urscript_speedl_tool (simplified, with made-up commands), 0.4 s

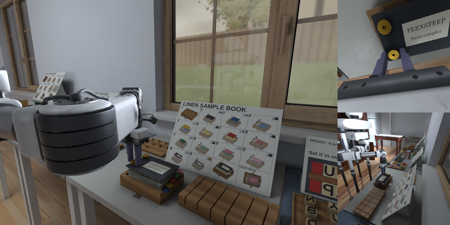R -125 299 595, 0 100 0, 77 0 -63, 31. Base. Camera 392, 0 21 98, 100 1 0

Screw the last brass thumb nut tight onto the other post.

speedl(in_tool([0.000, 0.000, 0.000, 0.00, 0.00, -0.45]), a=5)
rq_move(223)
set_base([0.000, 0.000, 0.000])
